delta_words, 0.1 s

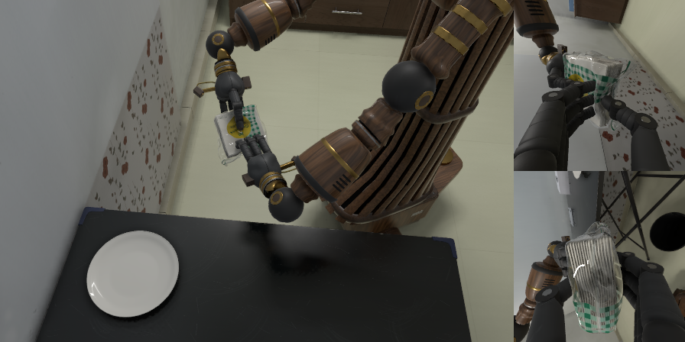R -38 872 760, 23 43 -87, -13 90 41, 27, tips 0 -22 144, 23 21 146, 0 23 147, -23 22 146. L -13 881 696, -36 29 89, 11 96 -27, 7, tips 0 12 142, 23 -12 145, 0 -13 145, -23 -11 145. Camera 1713, 1 82 58, 100 -1 0

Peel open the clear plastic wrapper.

R right 1 near 2 tipaway 0 close 15t500516494i500491497m500490497r500490497 L up 2 near 2 tipaway 0 close 7t500489496i500506498m500505498r500504498
